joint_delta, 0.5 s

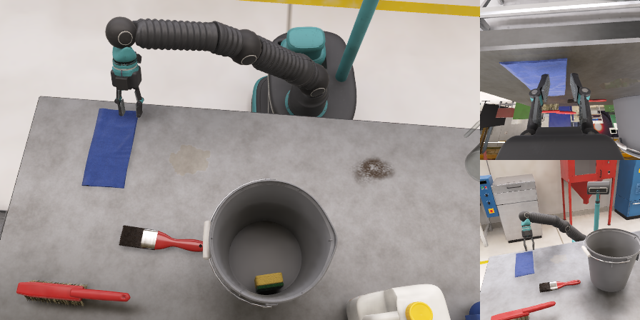R joints 75 35 30 29 101 -58, 337 -596 920, 51 -6 -86, 12 99 0, 38. Torso joints 142. Camera 948 -296 2090, -36 1 -93, 2 100 0

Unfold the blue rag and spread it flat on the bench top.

R500472565496468482500
